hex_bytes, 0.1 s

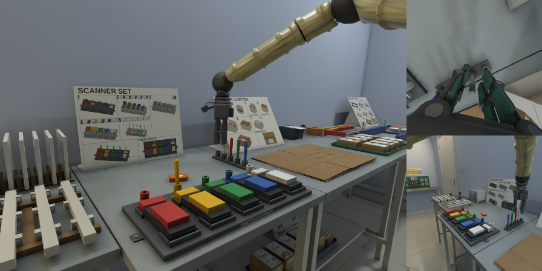R 79 200 986, 0 100 0, 14 0 99, 29. Base. Camera 297, 0 19 98, 100 -2 0

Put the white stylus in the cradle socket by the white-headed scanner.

7FD8048017EF7E9800FFF800800800
